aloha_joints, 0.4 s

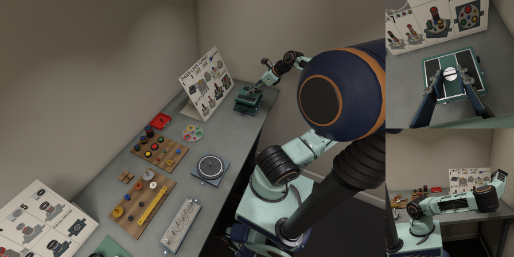R joints 129 69 90 97 134 -58 -40, 290 -494 122, 59 2 -81, 1 -100 -1, 31. Torso joints 296. Base. Camera 49 408 809, 42 -53 -74, -84 -53 -10
[2.250, 1.202, 1.572, 1.691, 2.335, -1.019, -0.692, 0.23, 0.296, 0.000, 0.000, 0.000]

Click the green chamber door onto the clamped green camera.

[2.245, 1.215, 1.555, 1.684, 2.320, -1.006, -0.701, 0.00, 0.296, 0.000, 0.000, 0.000]
